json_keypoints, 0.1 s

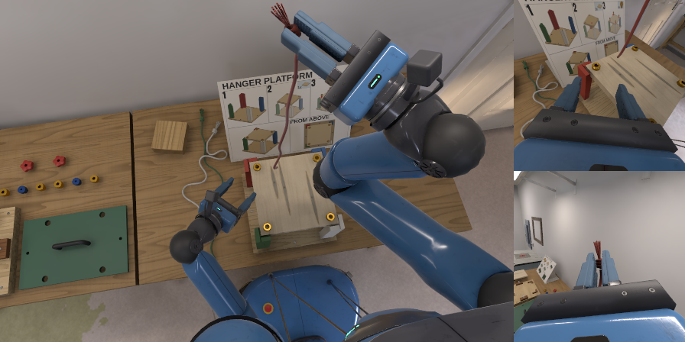R 455 80 1617, 71 68 18, 61 -72 32, 14. L 431 181 1071, 63 -62 -47, -70 -72 0, 64. Base. Camera 175 172 1940, 33 -5 -94, -16 -99 -1
{"right": {"points": [369.9, -2.2, 1595.9, 444.4, 92.1, 1611.8, 465.5, 67.3, 1622.9]}, "left": {"points": [354.8, 255.3, 1127.5, 401.4, 151.3, 1071.2, 459.8, 211.5, 1070.9]}, "base": [0.0, 0.0, 0.000]}

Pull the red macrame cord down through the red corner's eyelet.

{"right": {"points": [370.1, -1.2, 1581.2, 445.8, 91.9, 1597.0, 464.8, 69.6, 1606.8]}, "left": {"points": [354.9, 255.1, 1127.5, 401.5, 151.1, 1071.2, 459.9, 211.3, 1070.9]}}
